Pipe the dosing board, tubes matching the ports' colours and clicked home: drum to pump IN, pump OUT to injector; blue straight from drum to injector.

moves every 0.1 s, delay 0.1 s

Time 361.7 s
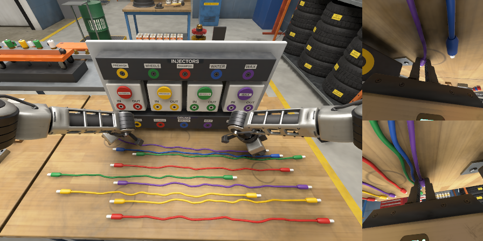C546 R579634338562579504493500600013e589551295 L428636357451579538439500421013e413550296 E500546

R497469501500493500500 L508463480
R499465499500490500500 L513461475501500499500
R503461496500487500500 L520460474
R506459492500484500500 L525459474501500499500
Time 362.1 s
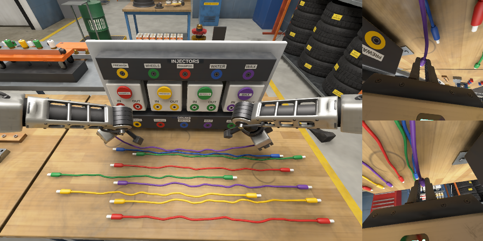C546 R579620338560579513479500598013e597542293 L434620348452579539438502421013e406541294 E500546

R508459489500483500500 L530459475501501498500
R510460488500483500500 L533460477501502498500e505480505
R507465490500482500500e526476476 L538464481502505498500e505487505
R504470492499481500500 L543469485502508498500e516486510
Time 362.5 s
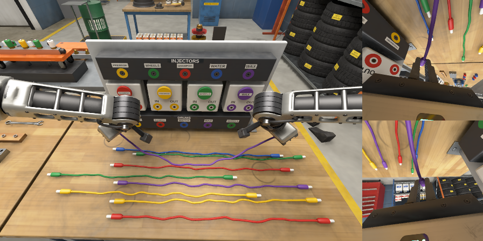C546 R582604334555579527458499591013e607533286 L446605339455579542436505423013e406535295 E500546

R501475495499481500500 L545475489501511498500
R500480497499481500500 L547479493501513498500
R498484498499480500500 L548484495501515498500
R495487499499480499500 L549487497501516498500
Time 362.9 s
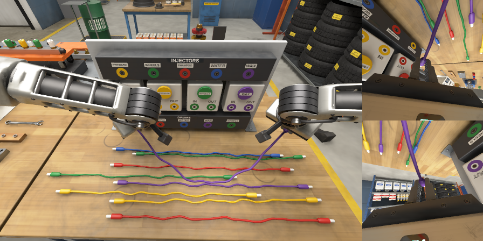C546 R582593332544579542431500572013e617526274 L468594334467579552422509437013e417529300 E500546

R494489499499480499500 L551490499501517497500
R494490500499481499500 L552494501501517497500
R493491500499481499500 L554500502502518497500
R491492501499481499500 L555507502502519496500
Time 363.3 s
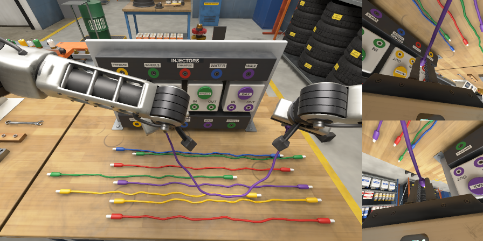C546 R579589331532579552413503549013e621525267 L490591335484579559410513459013e429528304 E500546

R490495501499483500500 L553518504501519496500
R490497502500486500500 L549528507501518497500
R489500501500490500500 L543537509502516497500
R489502501501492500500e499496502 L537543509502514497500
